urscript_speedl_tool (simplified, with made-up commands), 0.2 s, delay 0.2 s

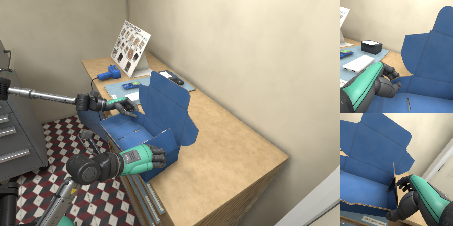R -38 483 355, 24 91 35, 83 -38 41, 79, tips 14 0 124, 19 96 125, 4 93 125, -12 89 122, -28 90 109. L -118 516 633, 78 55 -29, -47 22 -85, 0, tips 18 -43 122, 24 -56 124, 6 -52 125, -13 -50 122, -28 -53 109. Base. Camera 1366, 5 61 79, 100 -7 0

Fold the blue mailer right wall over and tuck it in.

right: speedl(in_tool([0.000, 0.000, 0.000, 0.00, 0.00, 0.00]), a=5)
right: rq_move(48)
right: set_thumb([0.000, 0.000, 0.000])
right: set_index([0.000, 0.000, 0.000])
right: set_middle([0.000, 0.000, 0.000])
right: set_ring([0.000, 0.000, 0.000])
right: set_little([0.000, 0.000, 0.000])
left: speedl(in_tool([0.000, 0.000, 0.000, 0.00, 0.00, 0.00]), a=5)
left: rq_move(255)
left: set_thumb([0.000, 0.000, 0.000])
left: set_index([-0.003, 0.006, -0.003])
left: set_middle([-0.001, -0.005, 0.009])
left: set_ring([0.000, 0.000, 0.000])
left: set_little([0.000, 0.000, 0.000])
set_base([0.000, 0.000, 0.00])
